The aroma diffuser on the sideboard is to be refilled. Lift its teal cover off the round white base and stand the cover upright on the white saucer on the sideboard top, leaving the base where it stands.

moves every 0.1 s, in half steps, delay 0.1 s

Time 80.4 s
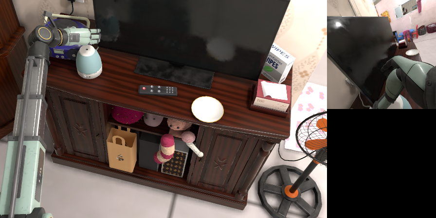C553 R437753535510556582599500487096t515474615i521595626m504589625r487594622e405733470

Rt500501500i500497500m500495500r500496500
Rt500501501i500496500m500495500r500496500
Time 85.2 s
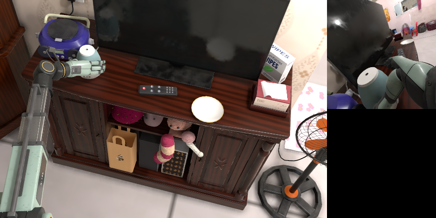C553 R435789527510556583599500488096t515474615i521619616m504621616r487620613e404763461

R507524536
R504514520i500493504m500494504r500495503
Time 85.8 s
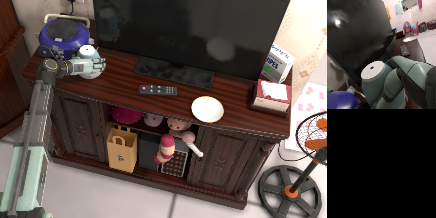C553 R436794534510556583599500488096t515478618i521609623m504611623r488613618e404767469

Ri500494502m500495502r500494503
Ri500499500m500495501r500494502
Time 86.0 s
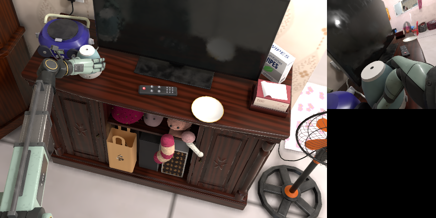C553 R436794534510556583599500488096t515476617i521607624m504608624r488611620e404767469

Ri500502499m500496501r500494501
Ri500503499m500495500r500495500
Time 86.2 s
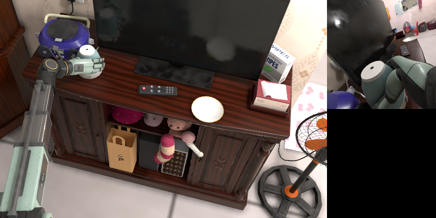C553 R436794534510556583599500488096t515475615i521605624m504605625r488606622e404767469

Rm500495500r500495500
Rt500499500m500495500r500495500
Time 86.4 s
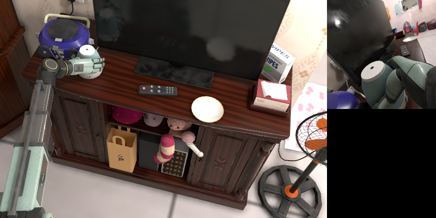C553 R436794534510556583599500488096t515475615i521607623m504602625r488603621e404767469

Ri500501500m500495500r500501500
Rt500499499m500499500r500501500
Rt500508503i500494502m500498500r500498501
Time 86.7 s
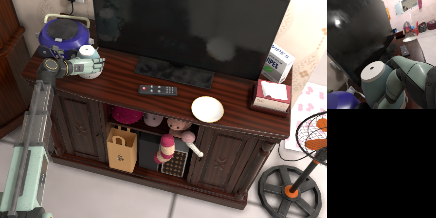C553 R436794534510556583599500488096t515473615i521608623m504599625r488602621e405767469

Rt501519507i499488503m500495500
Rt501527510i499484504m500491500r500495501
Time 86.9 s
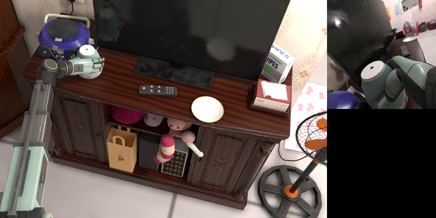C553 R435794534510556583599500488096t515473614i521606624m504600625r488603622e404767468

Rt500521509i499490503r500495501
Rt498518507i499490503m500488501
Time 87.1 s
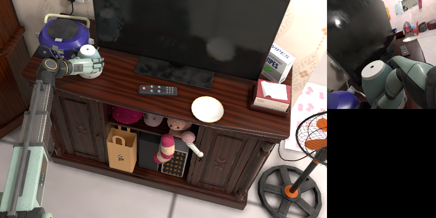C553 R435793534510556583599500488096t517477616i521605624m504602625r487604621e404767468

Ri499487503r501494501
Rt498517506i499485503
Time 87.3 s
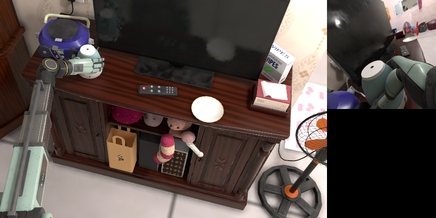C553 R435793534510556583599500488096t516478617i521605624m504601625r487603622e404767468

hold
Rt498518507m500487500r501493501
hold
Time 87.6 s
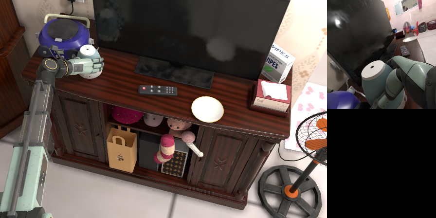C553 R435793534510556583599500488096t516478617i521602625m504601625r487603621e404767468

Rt498520507
hold
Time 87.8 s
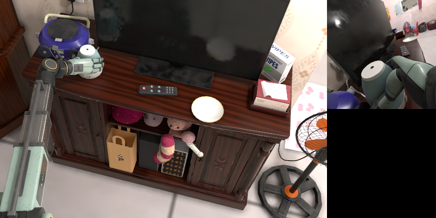C553 R435793534510556582599500488096t515480618i521601625m504600625r487602622e404767469

Rm500487500r501492501
hold
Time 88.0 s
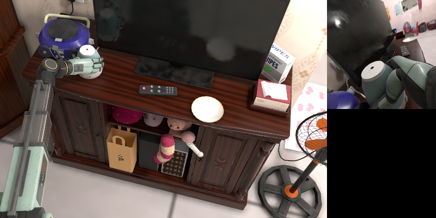C553 R435793534510556582599500488096t515482619i521600625m504600625r487602622e404767469

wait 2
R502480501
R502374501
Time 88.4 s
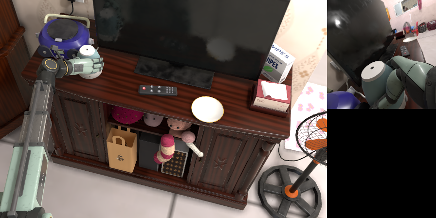C553 R435793534510556582599499488096t515482619i521600625m504599626r488602621e404767469

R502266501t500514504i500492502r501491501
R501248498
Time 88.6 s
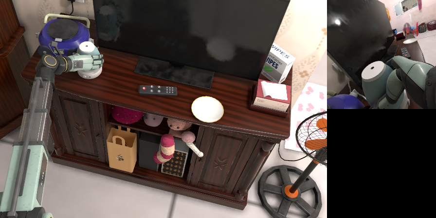C553 R436783535510556582599500488096t514484620i521599625m504599626r488600622e404763469

R501314496t501514504i500491503m501486500r500493501
R503402499
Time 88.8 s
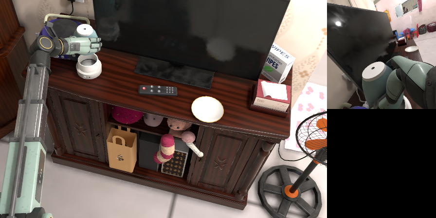C553 R435760534510556582599500488096t515485620i521599626m504598626r488599622e404743469

R502458501
Rt499513503i499487502m501488499
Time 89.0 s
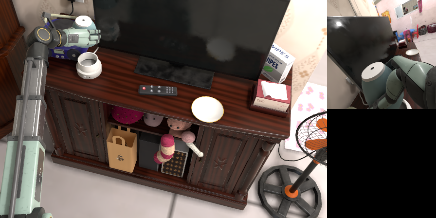C553 R435753534510556582599500488096t516485620i522602626m504597626r488598622e404733469

hold
hold
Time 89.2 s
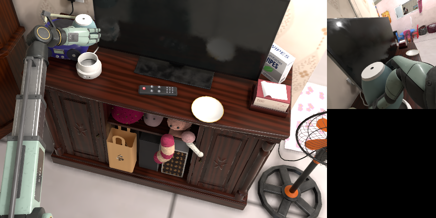C553 R435752534510556582599500488096t517487621i522600626m504598626r488598622e404732469

Rt495510502m501486500
hold
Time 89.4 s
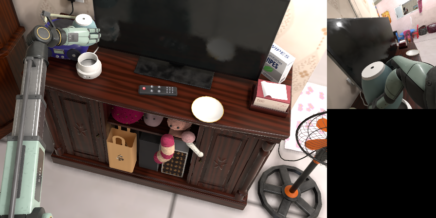C553 R435752534510556583599500488096t518488621i521599626m504598626r487598622e404732469

R515502494500502500500
R536508487500504500500t493510501r501493501
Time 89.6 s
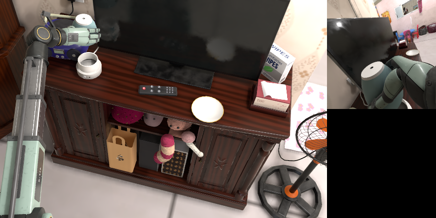C553 R435752534510556583599500488096t518488622i522599626m504598626r487598622e404732469

R564514475500506500500
R588518465500508500500t492509501
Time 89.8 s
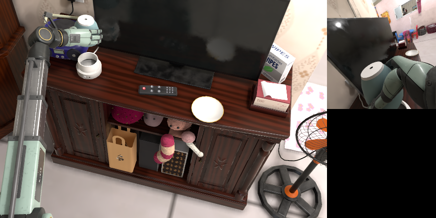C553 R439753533511556582599500487096t517488622i522599626m504598626r488598622e406733469

R606520458500508500500
R616522453499510497500
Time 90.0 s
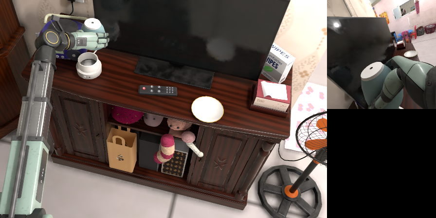C553 R446755530513556582599500485096t516487622i522598626m504597626r488598622e411734467

R618524452499510497500
R618526452499512497500
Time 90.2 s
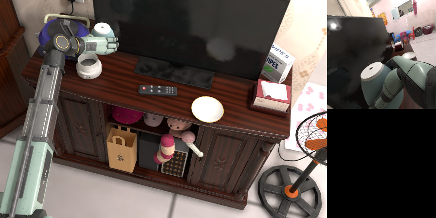C553 R457757526515556582598499482096t515487622i522598626m504597626r488598622e418736464

R620526453501512498500
R620526453501510498500
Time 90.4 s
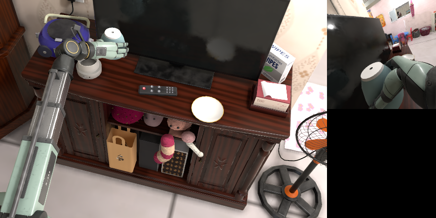C553 R467759522518556581598499479096t515487622i522598626m504597626r488598622e426738461

R620526453501510498500t495510501i499491502r501492501
R618524452498510499500
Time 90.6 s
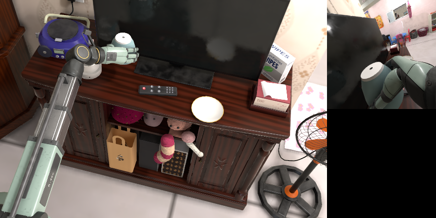C553 R477762518521555581597498476096t515487622i522598626m504597626r488598622e433741458

R618524452498512499500
R618526452499512497500
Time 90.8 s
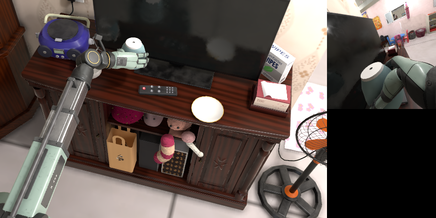C553 R488764514523556580596498473096t515487622i522599626m504597626r488598622e441743456

R618526452501512498500
R618526452501512498500t496509501i498490502r501491501
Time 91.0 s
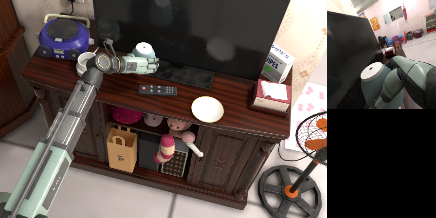C553 R498766510526556579595497470096t515487622i522598626m504597626r488598622e448744454

R620524453501510498500
R620526453499510497500
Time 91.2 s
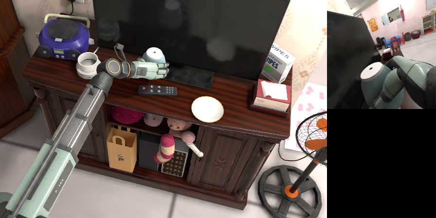C553 R509768506529555578594497467096t516486622i522598626m504597626r488597622e456747451

R620526453499510497500
R618524452499512497500
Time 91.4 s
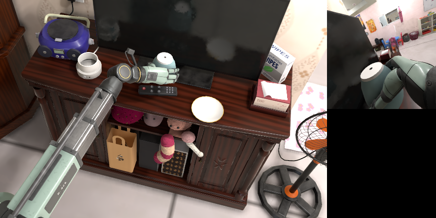C553 R519771502531555577593496465096t516486622i522598626m504596626r488597622e464749449

R618526454501512498500
R618528454500512500500
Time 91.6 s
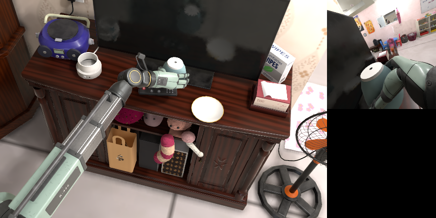C553 R530773498534555576592496462096t516486622i522598626m504596626r488597622e472751447

R615534455500512500500
R613542455499512497500
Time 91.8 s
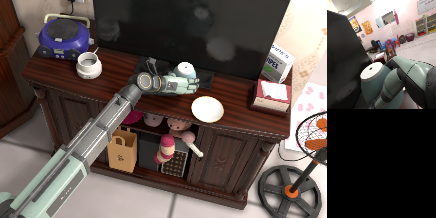C553 R540776494537555575591496459096t516486622i522598626m504596626r488597622e480753446

R606556456499510497500
R601568459499510497500
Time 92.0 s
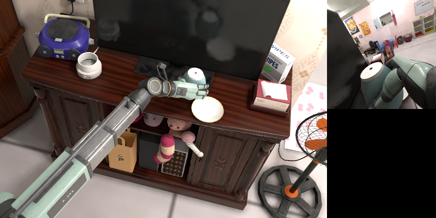C553 R550779491540555574590495456096t516486622i522598626m504596626r488597622e488756444

R586576466500508500500
R569576473
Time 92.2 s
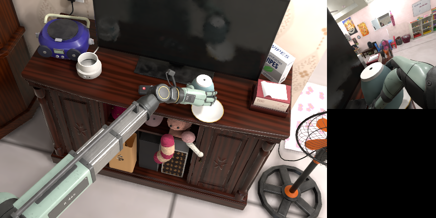C553 R558786487542555572588494453096t516486622i522598626m504596626r488597622e495761442

R547570480
R530556487t496511502i498492502m502488500r500493501
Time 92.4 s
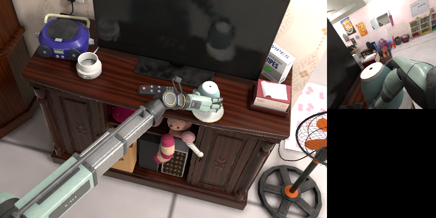C553 R564792485542555572588495452096t516486622i522598626m504596626r488597622e500766441

R517536493
hold
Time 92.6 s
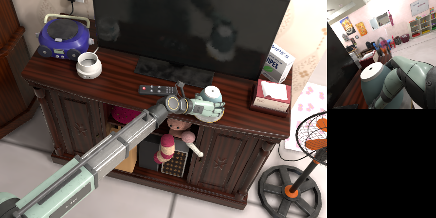C553 R566796484543555572588495452096t516486622i522599626m504596626r488597622e503771440

hold
R500500500
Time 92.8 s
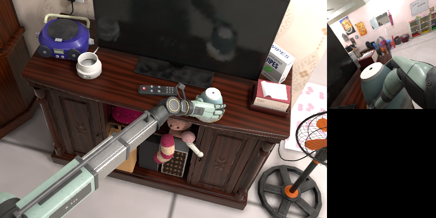C553 R567799484543555572588495452096t516486622i521601626m504596627r487597622e504773440

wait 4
R497498501
hold
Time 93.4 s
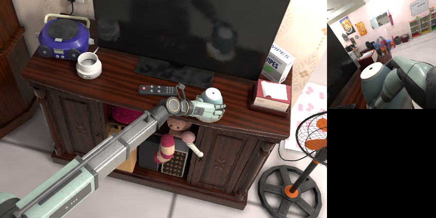C553 R567799484543555572588495452096t516486622i521601626m504596627r487597622e504773440

hold
Ri499488502r501494501
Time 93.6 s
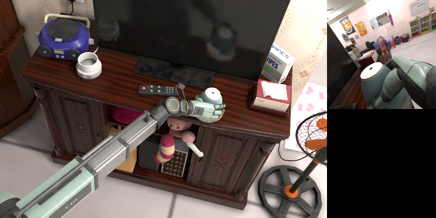C553 R567799484543555572588495452096t516486622i521601626m504596627r487597622e504773440

hold
hold
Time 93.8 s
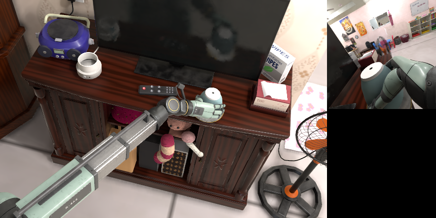C553 R567799484543555572588495452096t516486622i521599626m504597627r487597622e504773440

R500500500
R499502497501500496500
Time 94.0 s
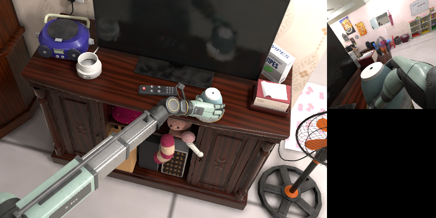C553 R567799484543555572588495452096t516487622i522598626m504597627r487598622e504773440

R495506496504500495500
R494508494506500494500
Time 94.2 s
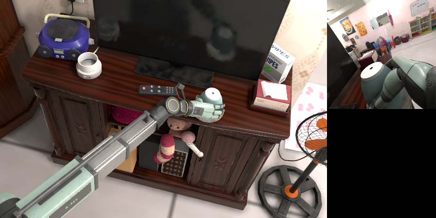C553 R567799484543554572587494452096t516487622i522598626m504597627r487598622e504774440

R494510494506500494500
R497512497
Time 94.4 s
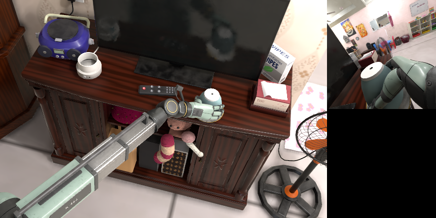C553 R566800483544552573587493452096t516487622i522598626m504597627r487598622e503775439

R499512497
R500510500
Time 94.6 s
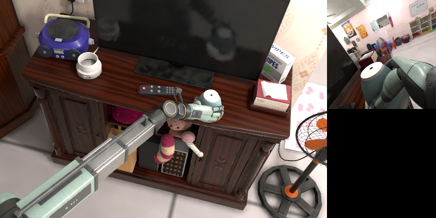C553 R566801483545551574587493452096t516487622i522598626m504597627r487598622e502777439

R500510500
R500498500
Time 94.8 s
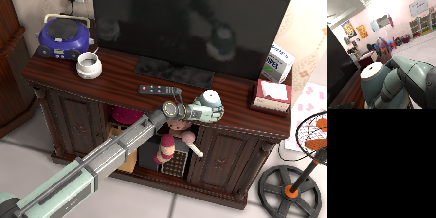C553 R566801483545550574587493452096t517487622i522598626m505597627r488598622e502778439

hold
R502498501
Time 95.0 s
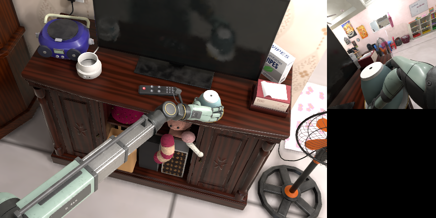C553 R566801483545551574587492452096t517487622i522598626m505597627r488598622e502778439

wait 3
Ri499492502m500489500r501494501
Rt497504501i499497501m500495500r500498500
Rt500499500i500499500m501500500r500501500
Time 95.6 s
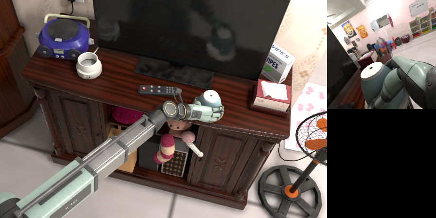C553 R566801483545551574587493452096t517487622i522600626m504597627r488598622e502778439

Ri500499500m501500500
Rt500500499m500501500r500501500
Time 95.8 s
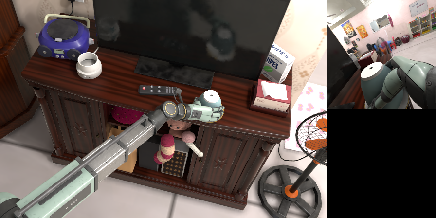C553 R566801483545551574587493452096t517485622i522601626m504598627r488598622e502778439

Rt500500499i500500501
Rt500499498i500501500m500502500r500502500
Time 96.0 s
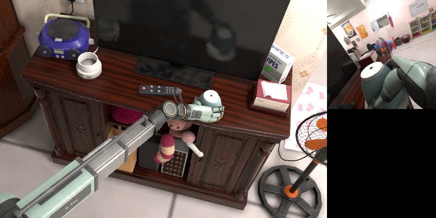C553 R566801483545551574587493452096t517484621i522601626m505599627r488599622e502778439

Rt499494496i499507497m500508498r500508499
Rt501489494i499514492m500515494r500515495
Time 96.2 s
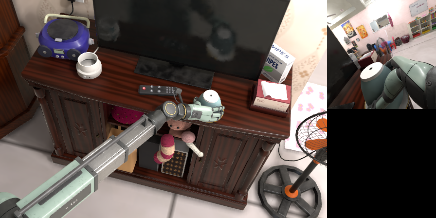C553 R566801483545551574587493452096t518483620i522602625m505600627r488600622e502778439

Rt497490494i499517490m500514493
Rt498496498i499511493m499510495r500510495
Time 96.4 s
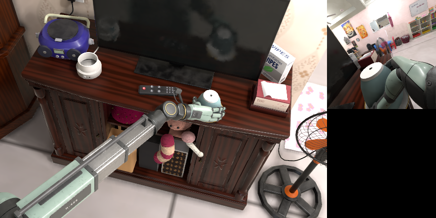C553 R566801483545551574587493452096t518476616i521611622m505610623r487610619e502778439

Rt498501501i500503498
Rt499503502
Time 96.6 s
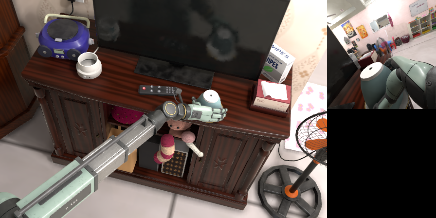C553 R566801483545551574587493452096t516473614i521618617m504615620r487615617e502778439

Rt500503501r500501499
Rt500501500i500501499m500502498r500502498
R496492492t500498499i500503498m500503497r500503497
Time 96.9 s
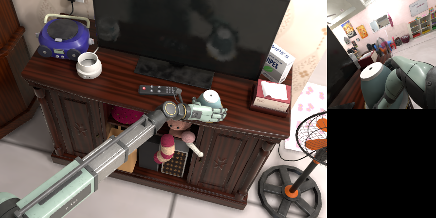C553 R566801483545551574587493452096t515476616i521617618m504617619r487617616e502778439

R491484484r500503498
R481468468t500498499
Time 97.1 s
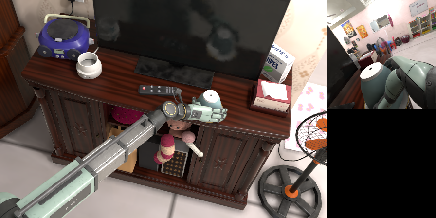C553 R566801482545551574587493452096t515475616i521619616m504619617r487619614e502778438

R471454456
R463440443
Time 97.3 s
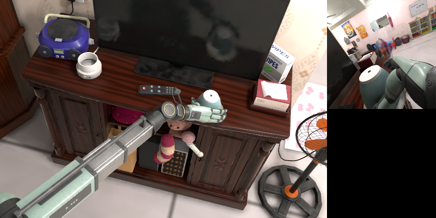C553 R564798480545551574587493452096t515474615i521619616m504620617r487621613e500776436

R456432432
R455428427
